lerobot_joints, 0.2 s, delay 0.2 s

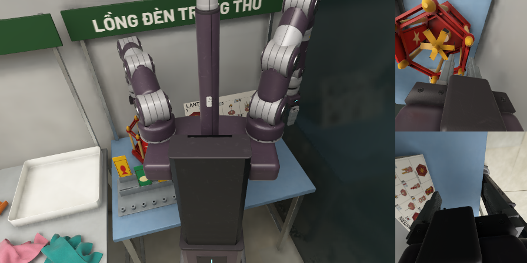R joints 32 13 17 139 1 12 35, 260 -310 379, 0 0 -100, -93 -38 0, 94. L joints 24 61 19 71 0 29 80, 484 377 212, 0 0 -100, 97 25 0, 30. Torso joints 961. Base. Camera -637 -10 1140, 72 6 -69, 4 -100 -5
{"right_j1.pos": 31.7, "right_j2.pos": 12.8, "right_j3.pos": 16.6, "right_j4.pos": 138.9, "right_j5.pos": 0.6, "right_j6.pos": 11.7, "right_j7.pos": 35.5, "right_grip.pos": 100, "left_j1.pos": 24.2, "left_j2.pos": 60.6, "left_j3.pos": 19.0, "left_j4.pos": 71.5, "left_j5.pos": 0.5, "left_j6.pos": 29.0, "left_j7.pos": 79.7, "left_grip.pos": 32, "t1.pos": 961.1, "forward.pos": 0.0, "left.pos": 0.0, "turn_left.pos": 0.0}

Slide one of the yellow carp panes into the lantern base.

{"right_j1.pos": 31.6, "right_j2.pos": 12.8, "right_j3.pos": 16.5, "right_j4.pos": 138.8, "right_j5.pos": 0.6, "right_j6.pos": 11.8, "right_j7.pos": 35.5, "right_grip.pos": 100, "left_j1.pos": 31.2, "left_j2.pos": 47.7, "left_j3.pos": 27.9, "left_j4.pos": 88.3, "left_j5.pos": 0.4, "left_j6.pos": 16.6, "left_j7.pos": 68.6, "left_grip.pos": 32, "t1.pos": 961.1, "forward.pos": 0.0, "left.pos": -0.1, "turn_left.pos": 0.0}
